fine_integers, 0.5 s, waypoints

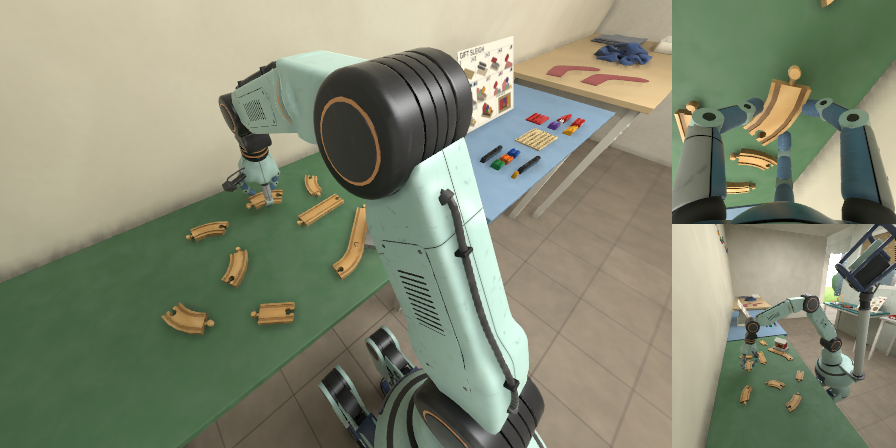R 597 22 61, 21 0 -98, 96 -17 20, 46, tips 0 -34 147, 26 16 146, -24 15 146. Base. Camera 84 163 504, 52 -40 -76, -61 -79 0
59717,2215,6108,22938,19290,2391,4617,0,-3434,14669,2636,1609,14607,-2395,1457,14600,0,0,0

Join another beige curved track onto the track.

50792,2971,7038,10786,23405,3772,3108,0,-2952,14573,2478,1173,14507,-2177,1087,14505,-15,-9,1
